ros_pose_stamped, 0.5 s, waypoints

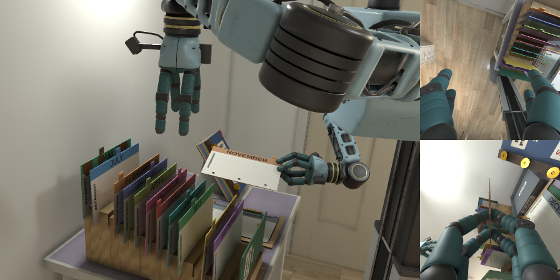R 187 -255 189, 100 7 5, 6 -23 -97, 0, tips 18 -6 130, 19 6 131, -19 6 131, -19 -5 130. L 415 218 462, 0 0 -100, 0 -100 0, 112, tips 19 66 131, 19 -66 131, -19 -66 131, -19 66 131. Base. Camera 301 895 663, 8 -94 -33, -99 -11 6
right_pose: {position: {x: 0.1872, y: -0.2546, z: 0.1893}, orientation: {x: -0.557, y: 0.407, z: -0.553, w: 0.467}}
right_gripper: {position: 0.0000}
right_thumb: {thumb_x: 0.0184, thumb_y: -0.0058, thumb_z: 0.1301}
right_index: {index_x: 0.0186, index_y: 0.0056, index_z: 0.1308}
right_middle: {middle_x: -0.0186, middle_y: 0.0061, middle_z: 0.1305}
right_ring: {ring_x: -0.0186, ring_y: -0.0054, ring_z: 0.1302}
left_pose: {position: {x: 0.4148, y: 0.2176, z: 0.4618}, orientation: {x: -1.000, y: 0.000, z: 0.001, w: 0.001}}
left_gripper: {position: 0.1117}
left_thumb: {thumb_x: 0.0186, thumb_y: 0.0661, thumb_z: 0.1310}
left_index: {index_x: 0.0186, index_y: -0.0661, index_z: 0.1310}
left_middle: {middle_x: -0.0186, middle_y: -0.0661, middle_z: 0.1310}
left_ring: {ring_x: -0.0186, ring_y: 0.0661, ring_z: 0.1310}
base: {forward: 0.0000, left: 0.0000, turn_left: 0.000}

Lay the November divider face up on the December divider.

right_pose: {position: {x: 0.1802, y: -0.2603, z: 0.0891}, orientation: {x: -0.522, y: 0.493, z: -0.531, w: 0.450}}
right_thumb: {thumb_x: 0.0184, thumb_y: 0.0152, thumb_z: 0.1171}
right_index: {index_x: 0.0186, index_y: -0.0277, index_z: 0.1063}
right_middle: {middle_x: -0.0186, middle_y: -0.0251, middle_z: 0.1074}
right_ring: {ring_x: -0.0186, ring_y: 0.0247, ring_z: 0.1079}
left_pose: {position: {x: 0.4153, y: 0.2178, z: 0.4612}, orientation: {x: -1.000, y: 0.000, z: 0.001, w: 0.001}}
base: {forward: -0.0001, left: 0.0000, turn_left: 0.000}
